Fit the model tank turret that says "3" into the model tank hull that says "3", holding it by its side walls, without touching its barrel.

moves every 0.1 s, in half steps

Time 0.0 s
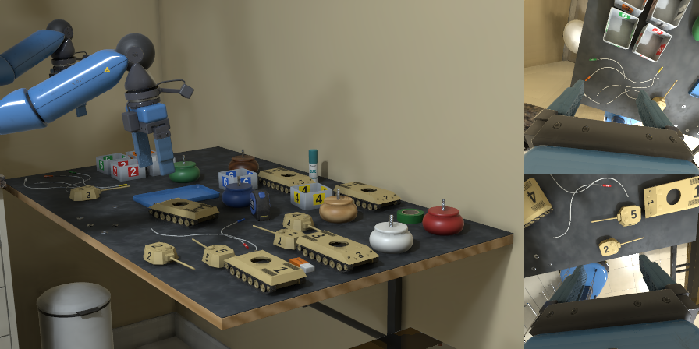C513 R445584644511599503552497415094e364553634 L362585832506600506569501427094e314548765

hold
R494500512499492498500
R483504530500478496500
R473506550500462491500
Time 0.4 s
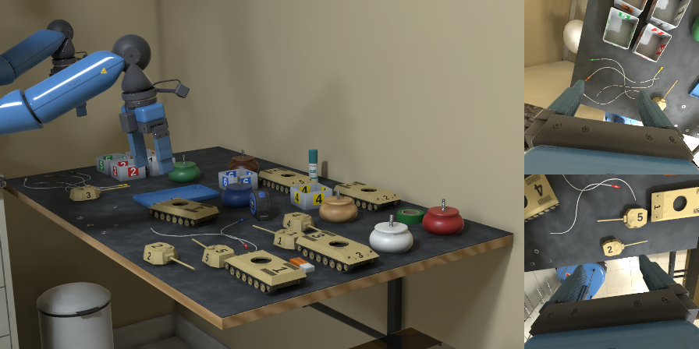C513 R443585649513599505562495421094e362554635 L362585832506600506569501427094e314548765

R465506566499452489500
R462508574497448488500
R462508574496446487500
R462508574496446487500
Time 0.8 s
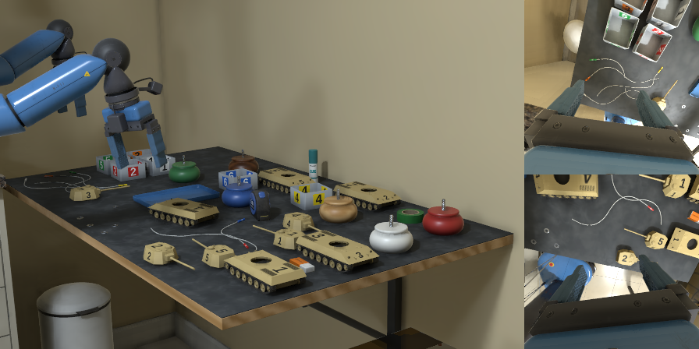C513 R436586663520598508584487448094e352557637 L362585832506600506569501427094e314548765

R462510574496446487500
R462510574494446487500
R462508574492446488500
R462508574491446486500
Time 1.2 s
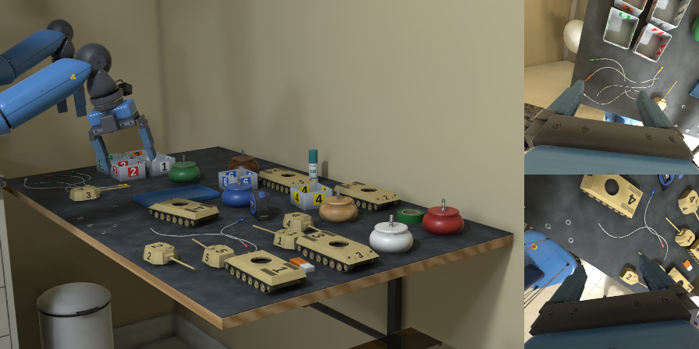C513 R426589681526596513597475493094e345558637 L362585832506600506569501427094e314548765

R460508574491448486500
R459508573491448486500
R461508572489448485500
R462508574489448485500
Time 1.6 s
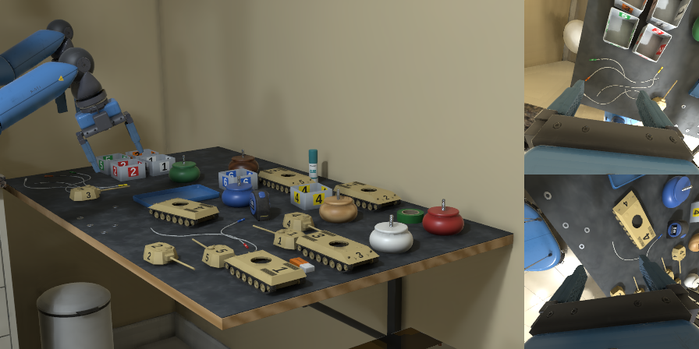C513 R417591697531594516588466533094e341558638 L362585832506600506569501427094e314548765

R460508574487448486500
R462508574487448486500
R462508574487448486500
R459510573485448487500
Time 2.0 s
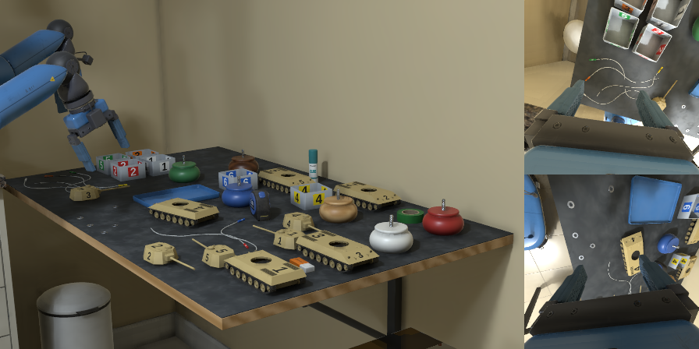C513 R408593714534592519563463568094e340558641 L362585832506600506569501427094e314548765

R459508573484450485500
R460508574484450485500
R460508574482448486500
R460508574482448486500
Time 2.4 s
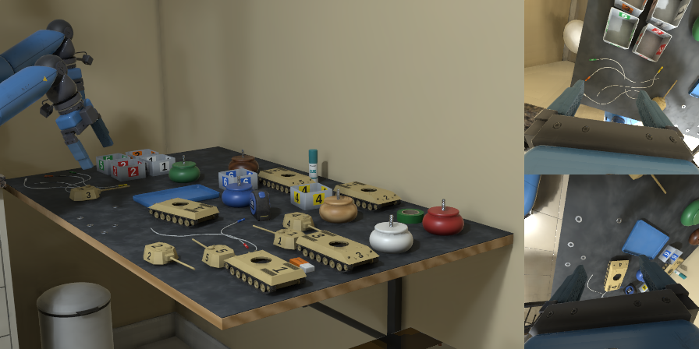C513 R399595730537591520527469591094e341557647 L362585832506600506569501427094e314548765

R459508573483450488500
R461510572481450489500
R459512573481450487500
R461516572481450487500
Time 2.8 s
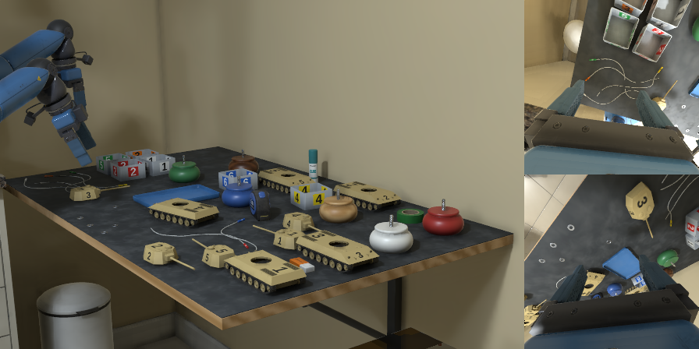C513 R391597744538590521492480598094e342555657 L362585832506600506569501427094e314548765

R460522570481450487500
R461530567481452489500
R463536566481454489500
R469536557488466493500
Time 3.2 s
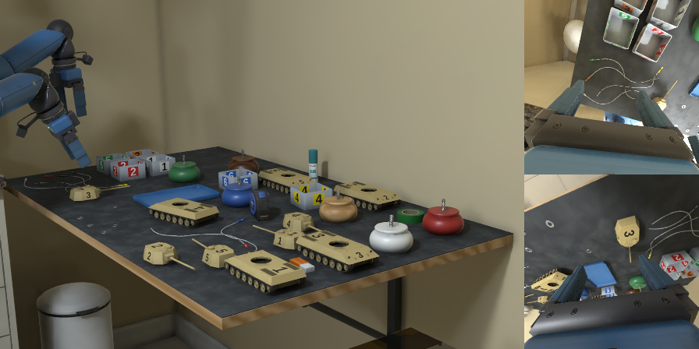C513 R381605761539590522453499588094e341550669 L362585832506600506569501427094e314548765

R474534543495484498500
R483524526
R494510512
R499502503 L499498498
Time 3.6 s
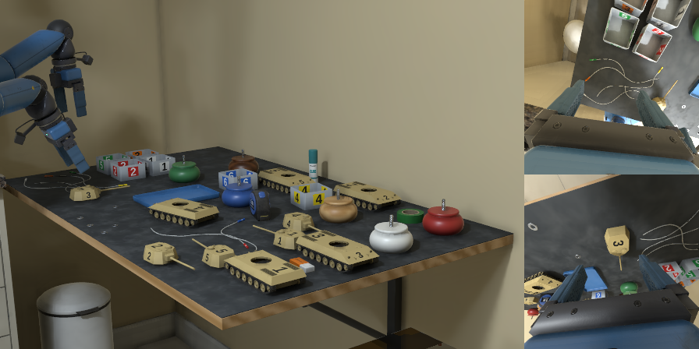C513 R378609766538590522449500586094e341547675 L362585832506600506569501427094e314548765

hold
hold
hold
R500502500 L500502500
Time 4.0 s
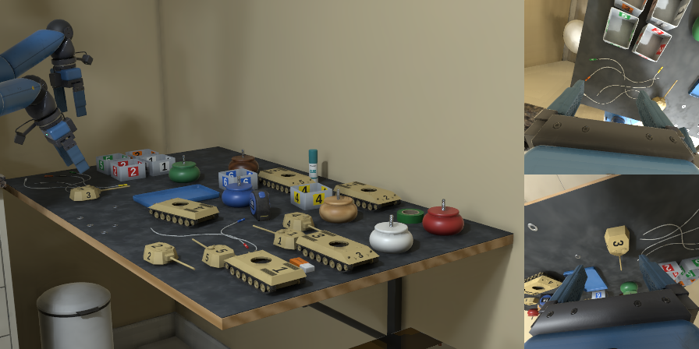C513 R378609766538590522449500586094e341547675 L362585832506600506569501427094e314548765

R500512500e499512498 L500512500e500512500
R500526500e499530498 L500526500e500528500
R499540498e499540498 L500538500e500540500
R500542500e500542500 L500542500e500542500
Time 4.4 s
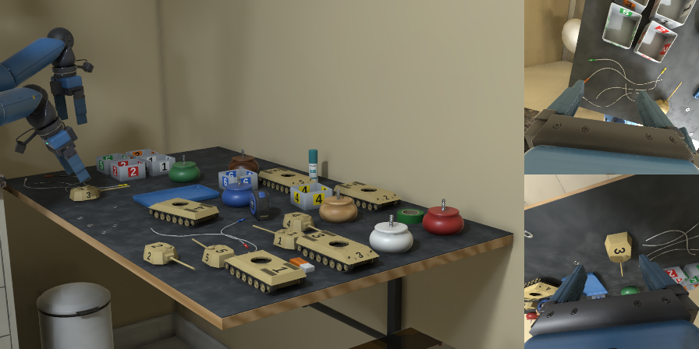C513 R378616766538590522449500586094e341552675 L362591832506600506569501427094e314553765

R500538500e500542500 L500538500e500540500
R500524500e499530498 L500524500e500528500
hold
hold
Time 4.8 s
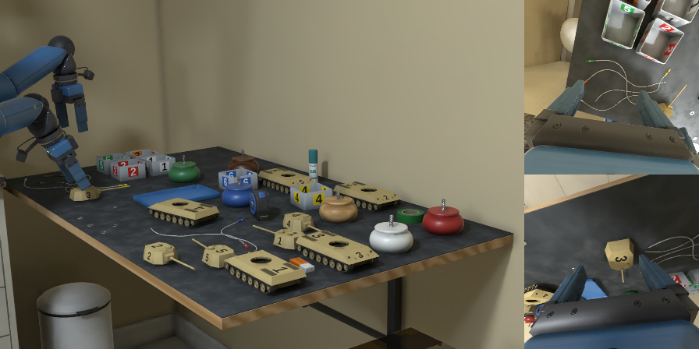C513 R378620766538590522449500586094e341559675 L362596832506600506569501427094e314559765

hold
hold
hold
R507502514500502500492
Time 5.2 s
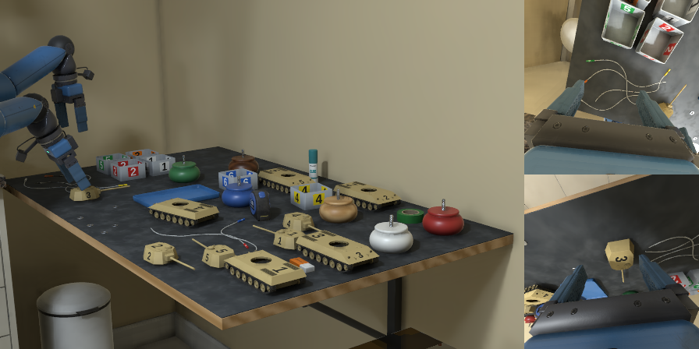C513 R378621766538590522449500586094e341558675 L362596832506600506569501427094e314559765

R515506531500504500486
R519510535
R517518532500502500484
R515524522
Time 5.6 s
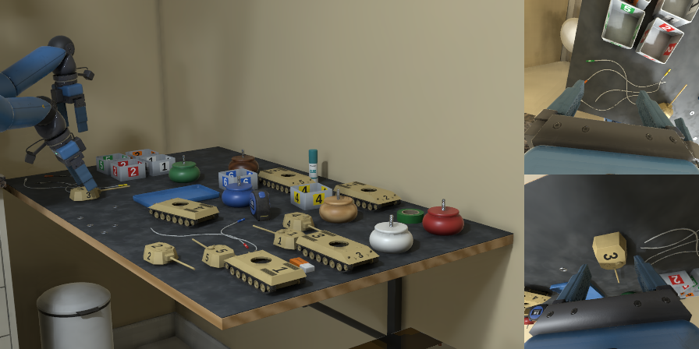C513 R382624774539590521451500587078e343552684 L362596832506600506569501427094e314559765

R511526510
R507522501
R503514501
R500508500
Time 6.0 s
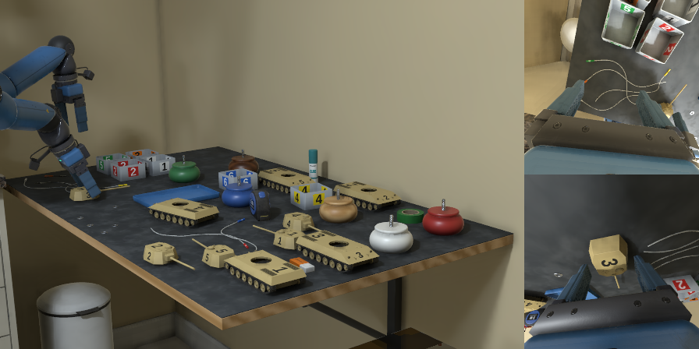C513 R384628774538590521451500587078e345549688 L362596832506600506569501427094e314559765

hold
hold
R500500500500500500460
R499500498500500500460
R499498498500500500460
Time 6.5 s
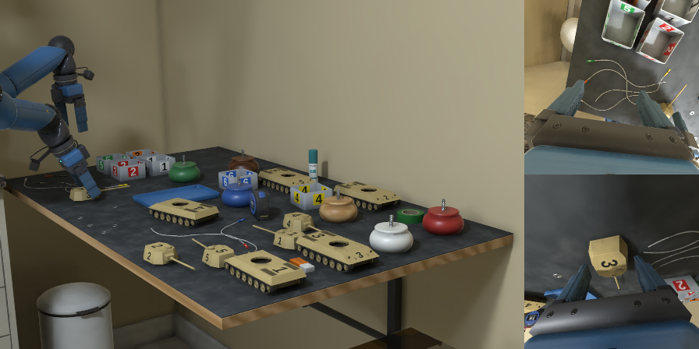C513 R384629774538590521451500587078e345549688 L362596832506600506569501427094e314559765

hold
R500500500500500500460
R500500500500500500460
R500500500500500500490
R500500500500500500490
R500500500500500500490
hold
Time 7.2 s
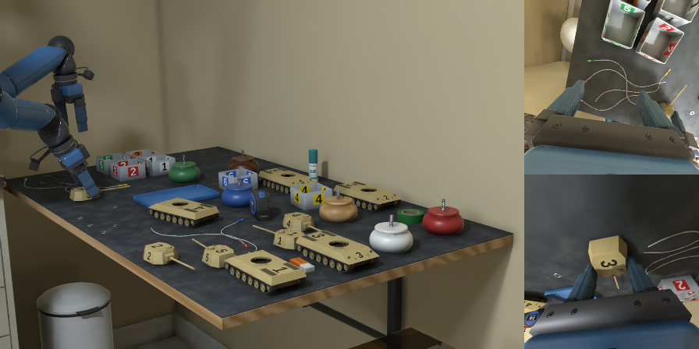C513 R384629774538590521451500587055e345549688 L362596832506600506569501427094e314559765

hold
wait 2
R500478500
R500454500
R499434498
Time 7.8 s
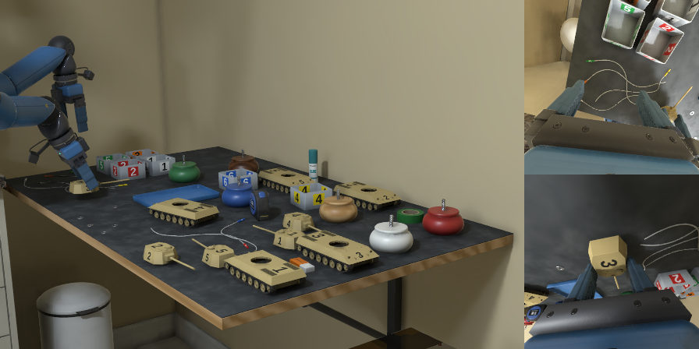C513 R384622774538590521451500587055e345550686 L362596832506600506569501427094e314559765

R499422498
R500434500
R500456500
R500476500
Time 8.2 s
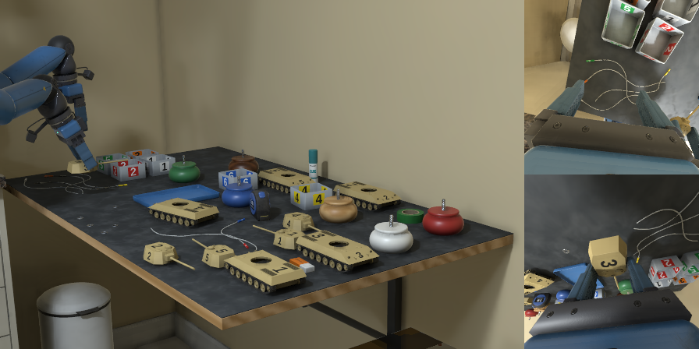C513 R384609774538590521451500587055e344552684 L362596832506600506569501427094e314559765

hold
hold
R500498500
hold
hold
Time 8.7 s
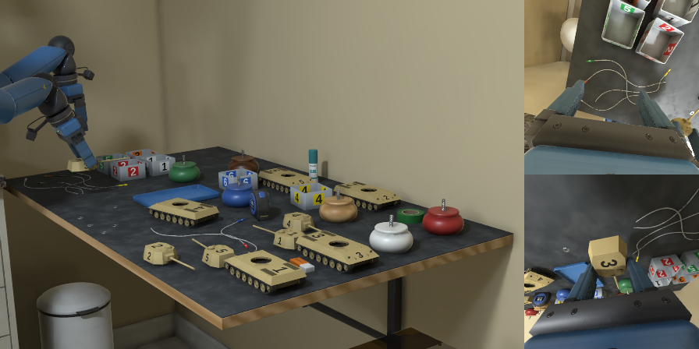C513 R384609774538590521451500587055e344552684 L362596832506600506569501427094e314559765

hold
B501494503
B503483509
B506470516
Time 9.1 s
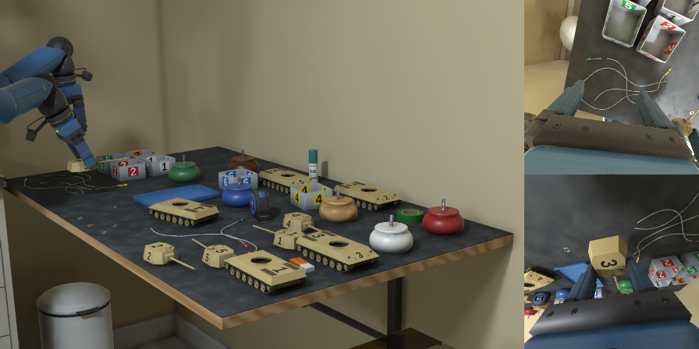C513 R384609773538590521450501586055e346552682 L361596830506600506570500429094e315559763

R505498491502500499500 B509460522
B511451526
B512445530
B513440532
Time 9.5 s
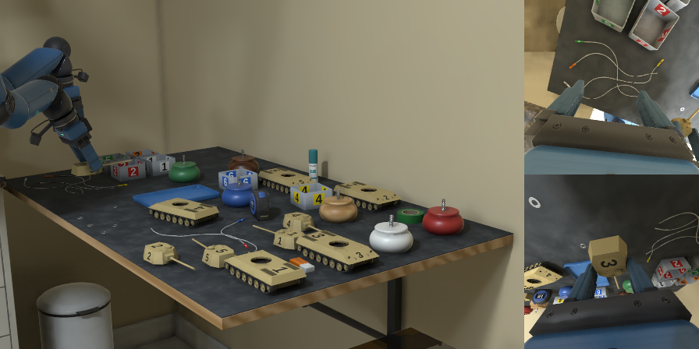C513 R390609761537590526443500582055e357553669 L362596816505600507576501435094e320559747

B514439533
B514440534
B513443532
B511448528
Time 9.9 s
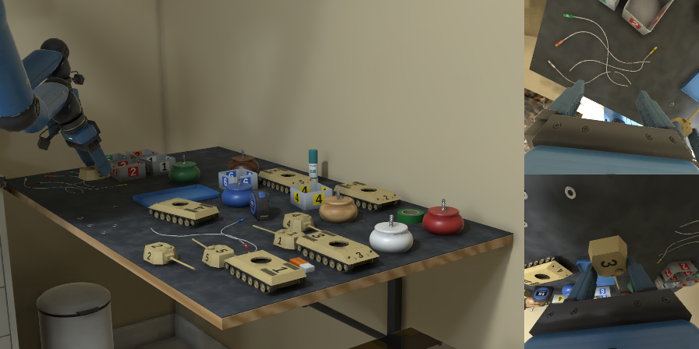C513 R397609749534590529435500576055e374553654 L364596801504600507582501443094e329559728

B510456524
B507466519
B505477513
B502489506
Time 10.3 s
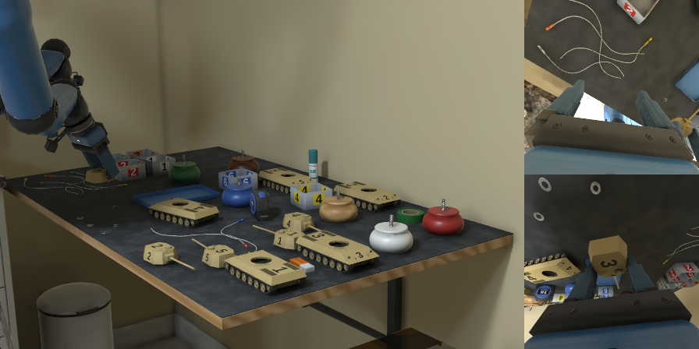C513 R402609743532590531431500573055e385553646 L366595793504600508585501447094e335559718

hold
hold
hold
hold
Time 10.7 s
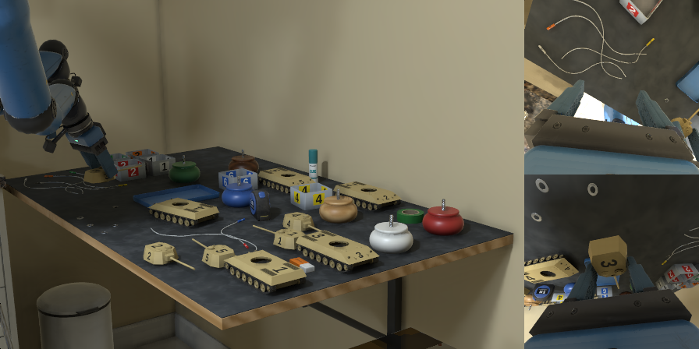C513 R400609744533590530431500572055e385553646 L365596794504600507585500447094e336559717

hold
hold
hold
hold
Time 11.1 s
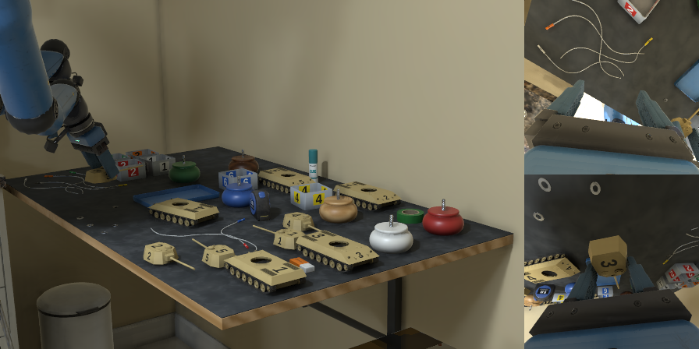C513 R401609743532590531431500572055e385553646 L366596793504600507585501447094e336559717

hold
R521500483500504500500
R548498462502508499500
R571498444502512499500
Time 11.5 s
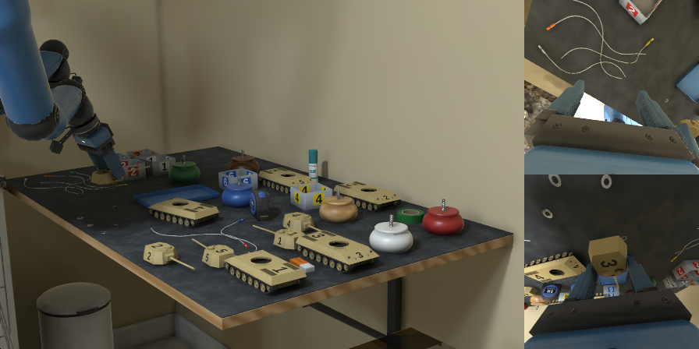C513 R408609738534589530434500575055e387555642 L365596794504600507585500447094e336559717

R584500434502516499500
R586500430501518497500
R586500430499518498500
R585500433499516498500
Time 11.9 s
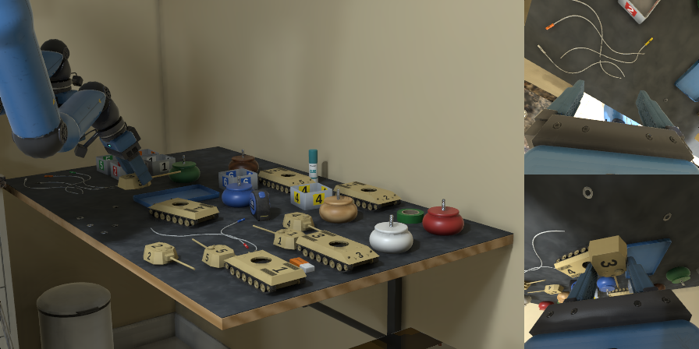C513 R427609723538589526444500583055e393561630 L365596794504600507585501447094e336559717

R585500433501516497500
R586500430501518497500
R586500430501518497500
R586498430501516497500
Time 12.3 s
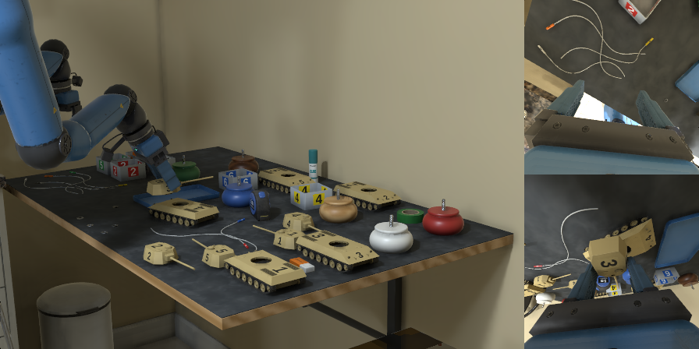C513 R447609708542588522455499589055e397565621 L365596794504600507585501447094e336559717

R586498430501516497500
R587500432499518498500
R587500432498518496500
R585498433500516496500
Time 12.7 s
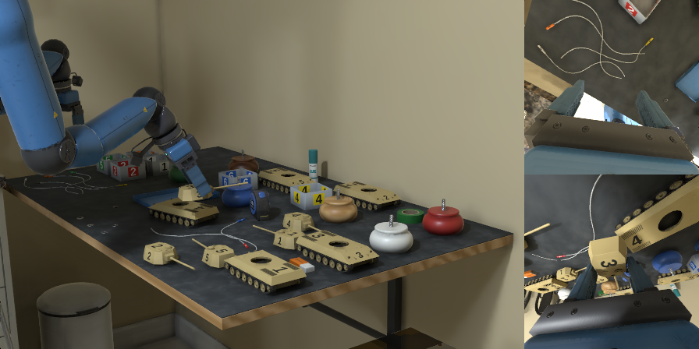C513 R466609693546587516467500594055e400566615 L365596794504600507585501447094e336559717

R585498431501516497500
R586500430501518497500
R586500430499518498500
R586498430499516498500
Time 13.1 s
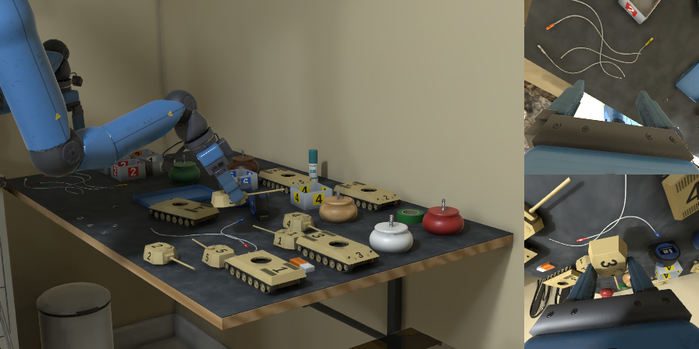C513 R486609678548587510479500598055e404566612 L365596794504600507585501447094e336559717

R585498431501516497500
R585500431500516496500
R587498432498518496500
R586498430499518498500
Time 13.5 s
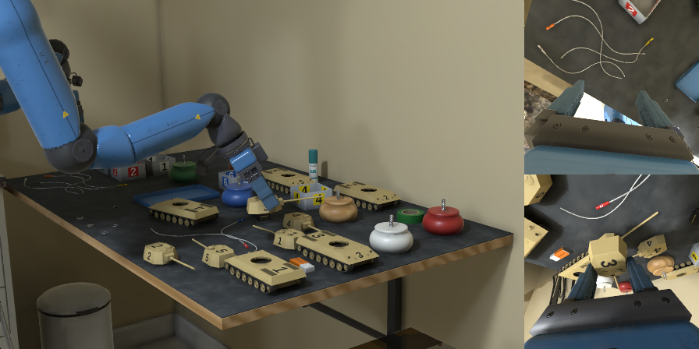C513 R505609663551586504492500600055e411565611 L365596794504600507585501447094e336559717

R585498431501516497500
R585498431501516497500
R585498433499516498500
R585500431499518498500
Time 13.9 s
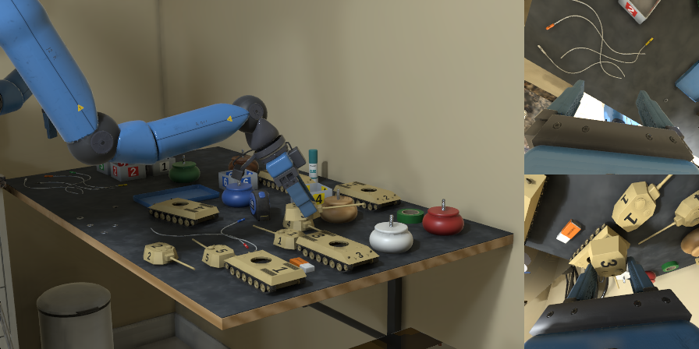C513 R525609648552585498505500600055e422561611 L365596794504600507585501447094e336559717

R582502434501516497500
R564506449499510498500
R544508466499504498500
R521506483
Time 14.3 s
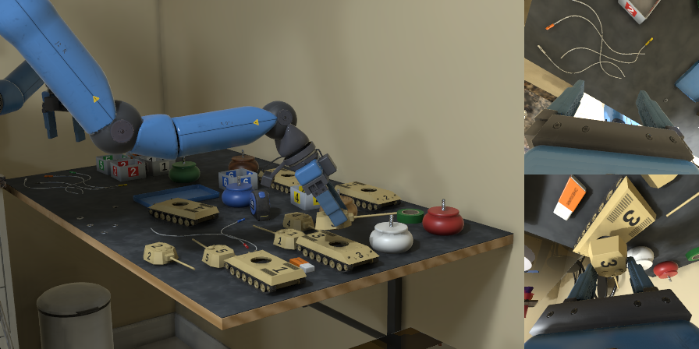C513 R538611638553585494511500599055e432556611 L366596794504600507585501447094e336559717

R506500493
R499498498
hold
hold
R501500502
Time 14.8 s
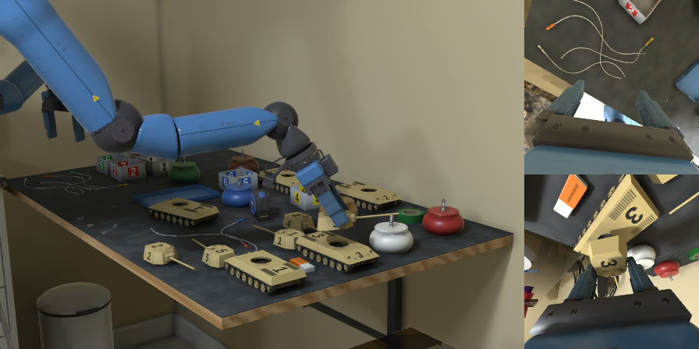C513 R538610637553585494511500599055e433556610 L365596794504600507585501447094e336559717

hold
R500502500
R503516496
R506530495
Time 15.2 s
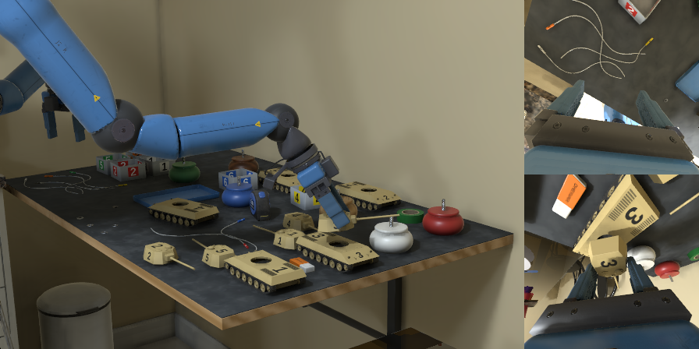C513 R538611638553585494511500599055e433556611 L365596794504600507585501447094e336559717

R505532496
R504524498500498500500
R502516499
R499510498
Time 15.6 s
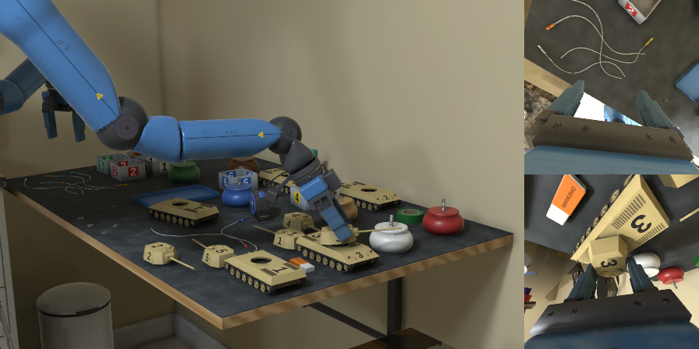C513 R539618637553585495510500599055e435555611 L365596794504600507585501447094e336559717

R496506500
R494504501
R496504500500500504500
R498506501501500511500
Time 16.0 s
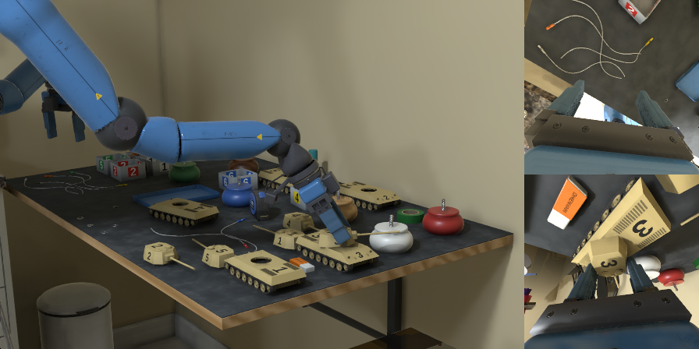C513 R538619637552585495510500599055e435555611 L365596794504600507585501447094e336559717

R502508499502500514500
R504508498502500513500
R502504499502500508500
hold
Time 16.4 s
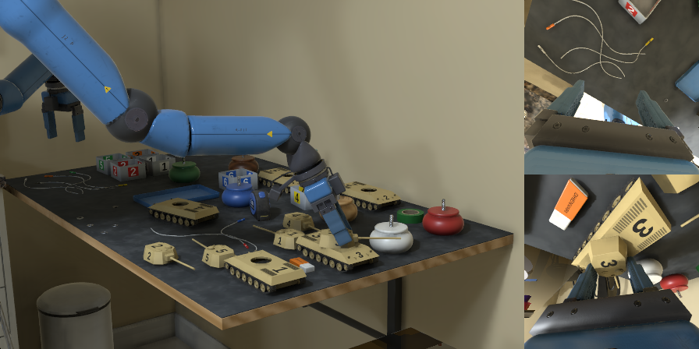C513 R539620637544590496510500599055e440551612 L365596794504600507585501447094e336559717

hold
R500500500500500500513
R500500500500500500525
hold
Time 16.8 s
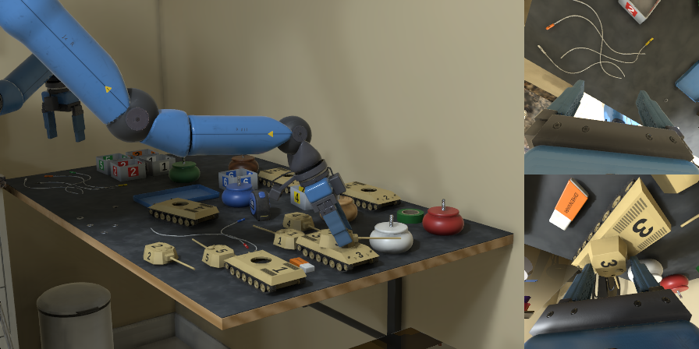C513 R539620637544590496510500599072e440551612 L365596794504600507585501447094e336559717

R500498500
hold
R497496499
R497482499
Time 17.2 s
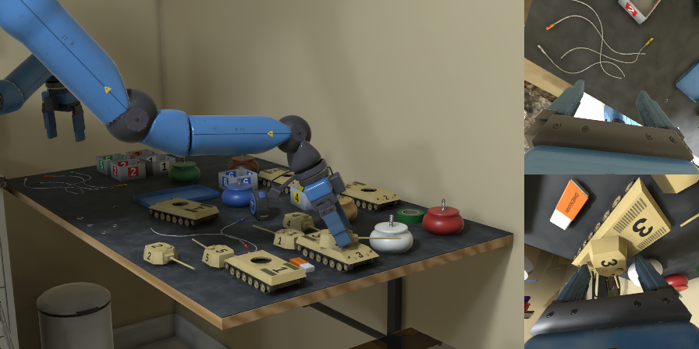C513 R539620637544590496510500599080e440551612 L365596794504600507585501447094e336559717

R498464501
R495442503
R489428501
R487422500
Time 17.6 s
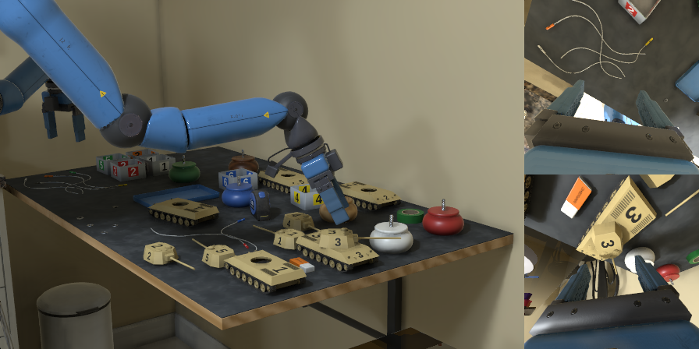C513 R537606637544590496510500599080e437554611 L365596794504600507585501447094e336559717

R486422502
R486434502
R489452501
R495474498
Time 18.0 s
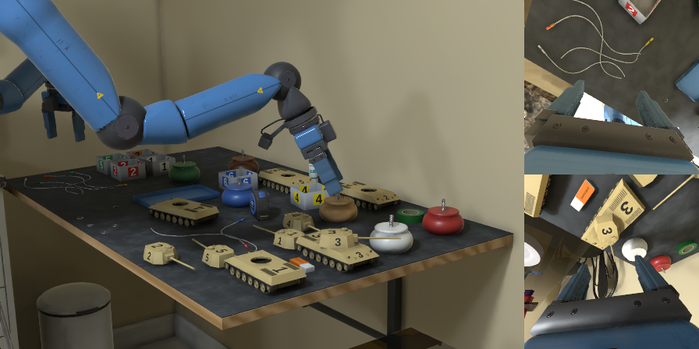C513 R534593638544590496510500599080e435555611 L365596794504600507585501447094e336559717

hold
hold
hold
hold
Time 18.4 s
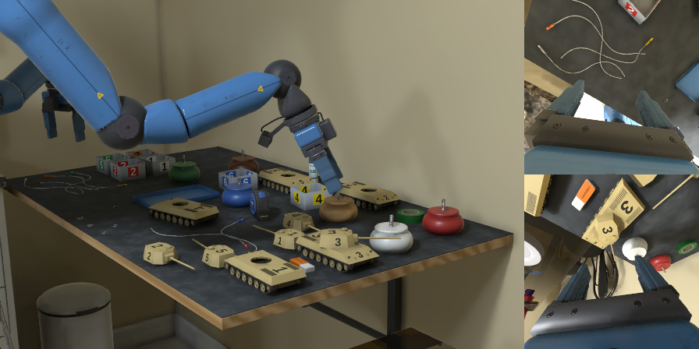C513 R534593637544590496510500599080e435554611 L365596794504600507585501447094e336559717

hold
hold
hold
hold
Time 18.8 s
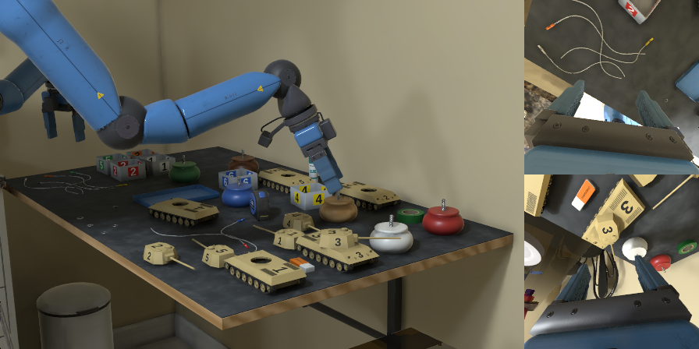C513 R534593637544590496510500599080e435554611 L365596794504600507585501447094e336559717

done
